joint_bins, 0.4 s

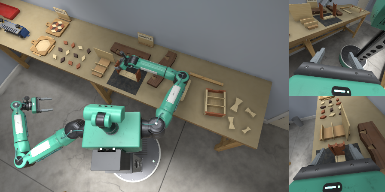R joints 81 30 -84 99 -103 43 7, 649 54 970, 34 70 -63, 90 -44 0, 80. L joints 115 122 -106 105 -41 94 -83, 293 550 996, 25 -83 -50, -96 -28 -1, 80. Torso joints 579. Base. Camera -155 -253 2204, 38 7 -92, 0 -100 -7

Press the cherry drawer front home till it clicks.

123 124 126 123 124 124 127 93 128 128 128 128 128 128 128 186 128 128 128 128
